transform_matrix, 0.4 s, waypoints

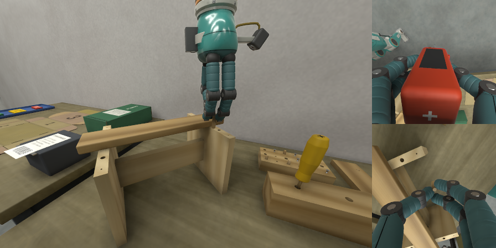R 438 -48 996, -2 -4 -100, -99 -14 3, 0, tips 0 -8 145, 12 8 147, -12 2 145. L 167 527 1134, -3 1 -100, 54 84 -1, 35, tips 0 25 144, 12 -27 146, -12 -27 146. Base. Head 0 22. Camera 201 0 1069, 93 0 -38, 0 -100 0
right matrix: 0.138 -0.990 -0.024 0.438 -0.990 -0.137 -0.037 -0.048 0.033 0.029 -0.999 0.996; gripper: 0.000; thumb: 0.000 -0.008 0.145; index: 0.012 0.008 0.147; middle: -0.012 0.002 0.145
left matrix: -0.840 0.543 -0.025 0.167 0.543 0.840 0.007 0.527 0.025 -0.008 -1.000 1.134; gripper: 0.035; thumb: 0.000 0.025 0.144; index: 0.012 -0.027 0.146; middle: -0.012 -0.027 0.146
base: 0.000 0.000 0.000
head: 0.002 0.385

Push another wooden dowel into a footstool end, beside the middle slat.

right matrix: 0.342 -0.939 -0.030 0.402 -0.939 -0.341 -0.045 0.096 0.032 0.044 -0.999 0.997; thumb: 0.000 -0.003 0.143; index: 0.012 0.000 0.144
left matrix: -0.840 0.543 -0.024 0.167 0.543 0.840 0.006 0.527 0.023 -0.008 -1.000 1.135; gripper: 0.020; thumb: 0.000 -0.019 0.117; index: 0.012 0.013 0.126; middle: -0.012 0.011 0.130
